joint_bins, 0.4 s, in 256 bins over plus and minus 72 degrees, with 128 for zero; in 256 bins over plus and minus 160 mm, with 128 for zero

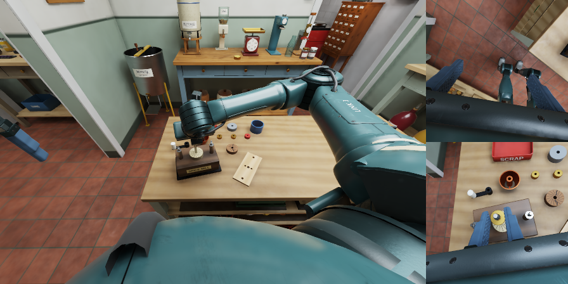R joints 89 35 -94 123 -131 91 98, 472 -112 188, 61 -9 -79, -16 -99 -1, 25. L joints 121 60 -104 106 -72 98 -135, 421 292 299, 0 0 -100, 0 -100 0, 110. Torso joints 404. Base. Head -23 46. Camera 103 -31 533, 64 -27 -72, -39 -92 0

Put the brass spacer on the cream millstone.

114 126 119 123 109 120 133 29 128 128 128 128 128 128 128 255 128 128 128 128 128 128
